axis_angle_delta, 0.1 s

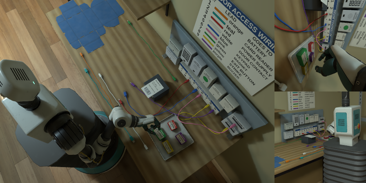R 343 -405 97, 0 -81 -58, 100 -3 4, 10, tips 15 29 124, 15 65 125, 6 44 74, -10 41 66, -21 39 59. Base. Camera 166 -514 1216, 22 29 -93, 72 -70 -5

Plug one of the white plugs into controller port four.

position: -5.7 -1.4 -1.2; rotation: -0.20 0.01 -0.98 10.7; gripper: 1.0; thumb: 0.0 0.0 0.0; index: 0.0 -0.1 0.0; middle: 0.0 0.0 0.0; little: 0.0 0.0 0.0
base: 0.0 0.0 0.0
